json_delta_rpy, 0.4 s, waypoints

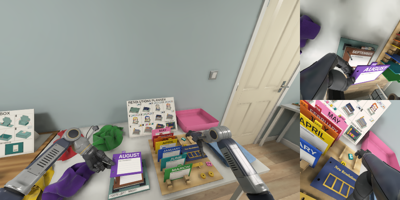R 523 -397 75, 0 0 -100, 100 0 0, 96, tips 15 -36 106, 21 130 107, 4 130 108, -12 131 105, -30 123 86. L 474 95 126, -54 -83 -14, -17 -6 98, 0, tips 15 -39 124, 23 -54 126, 7 -53 125, -10 -42 56, -22 -42 51. Base. Head -12 24. Camera 124 -20 616, 89 -19 -41, -21 -98 0

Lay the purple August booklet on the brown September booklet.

{"right": {"position": {"x": 0.0, "y": 0.0, "z": -0.1}, "rotation": {"roll": 0.1, "pitch": 0.0, "yaw": 0.0}, "thumb": {"thumb_x": -0.2, "thumb_y": -0.4, "thumb_z": -0.2}, "index": {"index_x": -0.1, "index_y": 0.0, "index_z": -0.1}, "middle": {"middle_x": -0.1, "middle_y": 0.2, "middle_z": -0.1}, "ring": {"ring_x": 0.1, "ring_y": 0.2, "ring_z": -0.1}, "little": {"little_x": -0.5, "little_y": 2.1, "little_z": -3.3}}, "left": {"position": {"x": 0.5, "y": 0.7, "z": -31.7}, "rotation": {"roll": 0.5, "pitch": 9.3, "yaw": 0.3}, "thumb": {"thumb_x": 1.7, "thumb_y": -15.8, "thumb_z": -6.4}, "index": {"index_x": -1.5, "index_y": 8.0, "index_z": -3.4}, "middle": {"middle_x": -1.4, "middle_y": 6.9, "middle_z": -3.6}, "ring": {"ring_x": -0.1, "ring_y": 0.3, "ring_z": 0.0}, "little": {"little_x": 0.5, "little_y": 0.4, "little_z": 0.3}}, "head": {"pan": 0.0, "tilt": -0.1}}
